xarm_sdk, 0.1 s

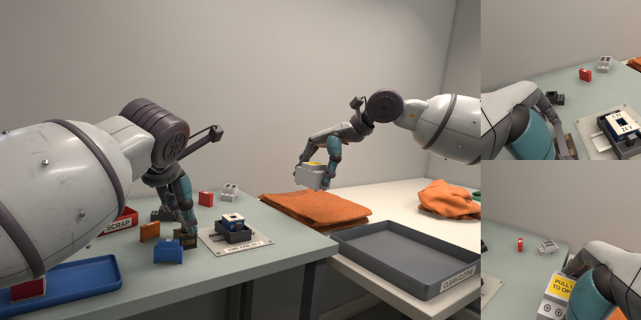R 765 -330 136, 1 35 -94, 100 0 1, 77, tips 22 11 154, 29 112 158, 6 105 155. L 765 39 60, 1 -35 -94, -100 -1 -1, 33, tips 21 -21 153, 21 -95 155, 9 -54 82. Base. Camera 215 243 301, 84 -51 -18, -51 -86 6
right.set_servo_cartesian([764.6, -330.4, 135.5, 179.4, -20.2, 90.0])
right.set_gripper_position(550)
right.move_thumb(21.8, 10.8, 153.6)
right.move_index(28.7, 111.6, 158.1)
right.move_middle(5.8, 104.8, 155.4)
left.set_servo_cartesian([764.8, 38.7, 60.5, -179.4, -20.7, -89.5])
left.set_gripper_position(237)
left.move_thumb(21.5, -20.7, 153.1)
left.move_index(21.3, -94.9, 154.7)
left.move_middle(8.9, -53.8, 82.3)
base.move(0.0, 0.0, 0.0)

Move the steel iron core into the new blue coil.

right.set_servo_cartesian([764.2, -330.6, 136.2, 179.4, -20.2, 90.0])
right.set_gripper_position(443)
right.move_thumb(24.8, 53.8, 145.5)
right.move_index(28.6, 101.6, 159.1)
right.move_middle(6.1, 88.9, 153.3)
left.set_servo_cartesian([763.2, 20.7, 92.4, -179.4, -20.7, -89.5])
left.set_gripper_position(133)
left.move_thumb(23.2, -43.2, 149.0)
left.move_index(24.4, -72.8, 150.6)
left.move_middle(8.9, -53.7, 80.3)
base.move(-0.1, 0.0, 0.0)
